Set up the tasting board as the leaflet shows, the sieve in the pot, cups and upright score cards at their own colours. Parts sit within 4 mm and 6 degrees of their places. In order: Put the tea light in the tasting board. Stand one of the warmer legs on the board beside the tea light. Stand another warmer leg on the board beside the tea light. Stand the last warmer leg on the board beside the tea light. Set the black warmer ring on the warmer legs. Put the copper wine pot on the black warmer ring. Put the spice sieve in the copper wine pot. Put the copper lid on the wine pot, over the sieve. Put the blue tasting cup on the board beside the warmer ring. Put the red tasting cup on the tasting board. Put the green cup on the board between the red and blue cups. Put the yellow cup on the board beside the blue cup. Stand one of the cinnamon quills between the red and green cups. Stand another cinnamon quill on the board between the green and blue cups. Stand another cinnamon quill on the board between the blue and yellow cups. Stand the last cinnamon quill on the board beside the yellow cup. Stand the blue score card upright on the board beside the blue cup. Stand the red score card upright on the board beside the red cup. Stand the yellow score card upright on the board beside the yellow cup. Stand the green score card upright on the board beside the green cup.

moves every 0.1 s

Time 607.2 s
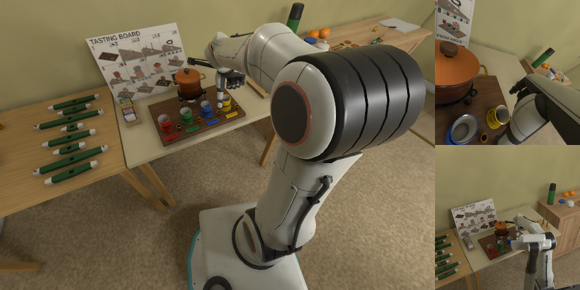C555 R506630405501600500532499595100t521484675i522648676m508562606r486557594l470555584e526532277

hold
hold
hold
R508499506t500502501i500498501
R516499513t500508502i500493502
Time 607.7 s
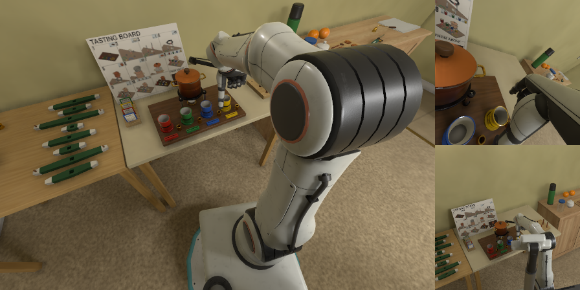C555 R508630407501600500532499595098t521485675i521647677m508562606r486557594l470555584e526532278

R525499521t500512502i500489502
R533498527501499500500t500513501i500489501
R537498530i500494499
R539497531502500499500i500497498
R539497532i500495499
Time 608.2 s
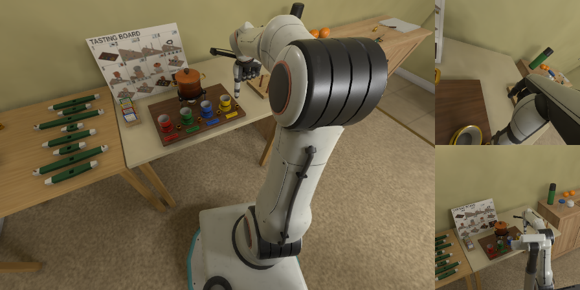C555 R526629422501600501531499595074t521501678i522631678m508562606r486557594l470555584e528534289

R540497533t500502498i500491499
R539498532t500508499i500490499
R539497532503500499500t500510500i500489500
R539497532t500511500i500487493
R538498531t500511500i500487488
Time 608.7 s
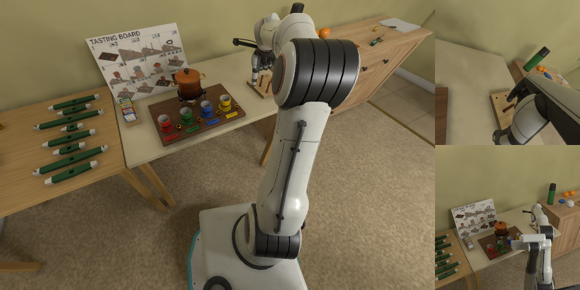C555 R548629441502600502531498595051t521513677i522610673m508562606r486557594l470555584e533541304

R533502527t500510498i501489481
R525506521t500509494i502490486
R515508512t500509487i502490493
R505508504t501509483i502490498
R501505500t501507485i500494500
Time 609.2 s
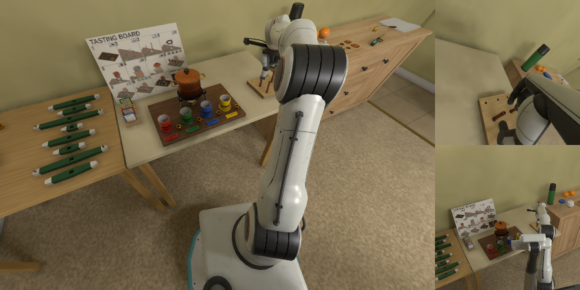C555 R557632449502600502531498595028t522529663i524594657m508562606r486557594l470555584e537547313

R500503499t501509492i500495500
Rt501510497
R500499499501500500500
R500499499t501505499
hold
